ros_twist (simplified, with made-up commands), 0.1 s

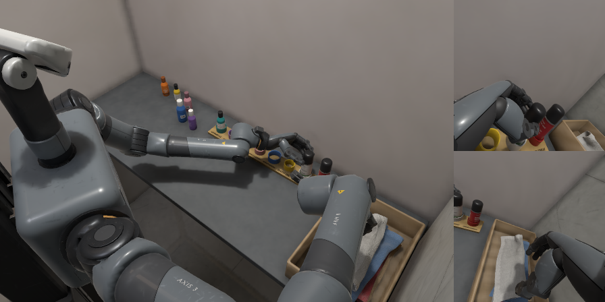R 567 -259 207, -1 -2 -100, 99 -11 -1, 58, tips 17 9 124, 27 84 125, 6 84 125, -16 84 121. L 695 39 101, 30 -89 -36, -95 -31 -1, 28, tips 17 -25 123, 26 -70 125, 6 -69 125, -14 -63 120. Base. Camera 150 -534 933, 29 63 -72, 89 -46 -4

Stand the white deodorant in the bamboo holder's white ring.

right_twist: {linear: {x: 0.000, y: 0.000, z: 0.000}, angular: {x: 0.00, y: 0.00, z: 0.00}}
right_gripper: {position: 0.058}
right_thumb: {thumb_x: 0.000, thumb_y: 0.000, thumb_z: 0.000}
right_index: {index_x: 0.000, index_y: 0.000, index_z: 0.000}
right_middle: {middle_x: 0.000, middle_y: 0.000, middle_z: 0.000}
right_ring: {ring_x: 0.000, ring_y: 0.000, ring_z: 0.000}
left_twist: {linear: {x: 0.005, y: 0.001, z: -0.022}, angular: {x: 0.00, y: 0.00, z: 0.00}}
left_gripper: {position: 0.013}
left_thumb: {thumb_x: 0.000, thumb_y: 0.000, thumb_z: 0.000}
left_index: {index_x: 0.000, index_y: 0.000, index_z: 0.000}
left_middle: {middle_x: 0.000, middle_y: 0.000, middle_z: 0.000}
left_ring: {ring_x: 0.000, ring_y: 0.000, ring_z: 0.000}
cmd_vel: {linear: {x: 0.000, y: 0.000}, angular: {z: 0.00}}
